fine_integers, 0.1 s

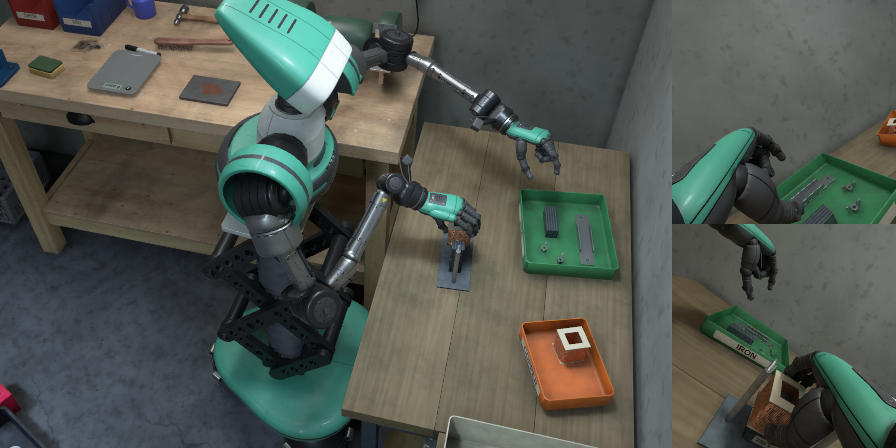R 438 34 940, 39 8 -92, 92 6 39, 56, tips 15 12 124, 21 82 125, 4 83 125, -13 84 122, -28 81 109. L 611 189 1025, 46 -41 -79, -82 15 -55, 36, tips 15 -12 124, 15 -82 125, 6 -43 74, -10 -40 66, -22 -39 60. Base. Camera 506 -1221 2247, -20 66 -73, 96 28 -2
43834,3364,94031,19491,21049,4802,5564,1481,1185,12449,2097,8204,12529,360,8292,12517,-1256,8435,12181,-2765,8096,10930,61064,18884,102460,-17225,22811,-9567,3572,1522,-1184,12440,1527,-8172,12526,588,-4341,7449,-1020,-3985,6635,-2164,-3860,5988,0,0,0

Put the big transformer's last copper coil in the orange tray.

43777,3273,97609,19379,20944,4951,3947,1696,4411,11730,2101,6452,12247,379,7559,12349,-1232,7999,12150,-2761,8079,10931,60951,18886,102525,-17215,22804,-9572,3554,1517,-1211,12439,1532,-8091,12521,602,-4402,7456,-1026,-3984,6627,-2121,-3910,5951,-13,-6,0
